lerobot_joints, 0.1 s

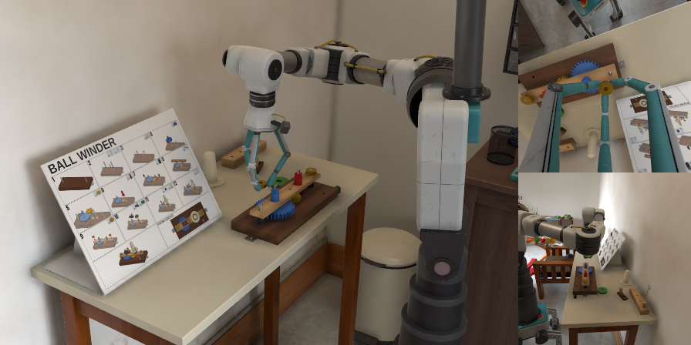R joints 83 48 -71 115 -93 103 -139, 437 -146 125, 0 -1 -100, 92 40 0, 25, tips 0 -17 199, 19 10 199, -15 10 199. Torso joints 300. Base. Camera 63 1324 869, 23 -88 -43, -97 -25 1
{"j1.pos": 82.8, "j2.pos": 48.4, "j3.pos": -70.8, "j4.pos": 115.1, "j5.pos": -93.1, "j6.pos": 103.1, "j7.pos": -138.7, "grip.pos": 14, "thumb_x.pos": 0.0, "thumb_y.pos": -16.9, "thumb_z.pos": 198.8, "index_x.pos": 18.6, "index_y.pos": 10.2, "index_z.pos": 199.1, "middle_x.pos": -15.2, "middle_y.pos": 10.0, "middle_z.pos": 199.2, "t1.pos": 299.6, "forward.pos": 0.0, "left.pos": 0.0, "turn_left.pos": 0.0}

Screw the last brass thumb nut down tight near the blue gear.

{"j1.pos": 80.8, "j2.pos": 46.5, "j3.pos": -72.2, "j4.pos": 115.3, "j5.pos": -95.5, "j6.pos": 101.2, "j7.pos": -138.8, "grip.pos": 6, "thumb_x.pos": 0.0, "thumb_y.pos": -9.9, "thumb_z.pos": 196.8, "index_x.pos": 5.1, "index_y.pos": 3.6, "index_z.pos": 194.4, "middle_x.pos": -1.9, "middle_y.pos": 4.4, "middle_z.pos": 194.5, "t1.pos": 299.6, "forward.pos": -0.1, "left.pos": -0.1, "turn_left.pos": 0.0}
